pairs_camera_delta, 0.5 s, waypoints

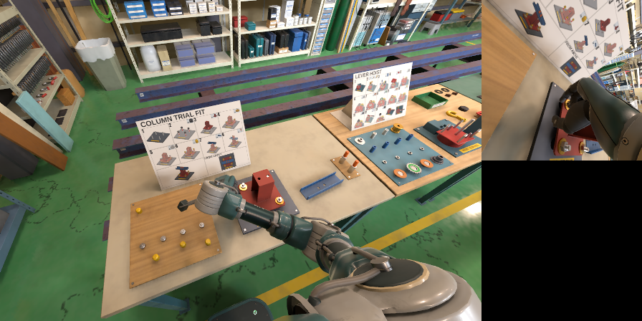R -46 135 701, 32 58 75, -16 -75 64, 20, tips 15 23 124, 15 71 125, 7 44 74, -10 40 66, -22 39 60. Base. Head -20 49. Camera 1558, 0 -65 -76

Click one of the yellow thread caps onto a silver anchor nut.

position x=-55 y=+87 z=-78 rotation rx=-6.8 ry=-30.2 rz=-12.1 grip=+1 thumb thumb_x=+0 thumb_y=-1 thumb_z=+0 index index_x=+0 index_y=+1 index_z=+0 middle middle_x=+0 middle_y=+0 middle_z=+0 ring ring_x=+0 ring_y=+0 ring_z=+0 little little_x=+0 little_y=+0 little_z=+0 | base forward=+0 left=+0 turn_left=+0.0
